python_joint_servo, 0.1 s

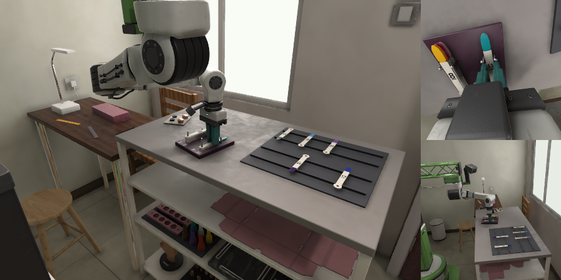R joints -87 74 102 121 -70 -89 -25, 632 135 884, 0 0 -100, -20 -98 0, 15. Torso joints 439. Base. Camera -81 -412 1321, 71 56 -44, 61 -79 -1
arm.servo_j([-1.522, 1.287, 1.780, 2.118, -1.219, -1.547, -0.433])
arm.gripper.move(0.015)
torso.move(0.439)
base.move(0.000, 0.000, 0.000)

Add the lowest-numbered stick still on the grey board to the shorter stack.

arm.servo_j([-1.523, 1.287, 1.779, 2.121, -1.220, -1.549, -0.434])
arm.gripper.move(0.030)
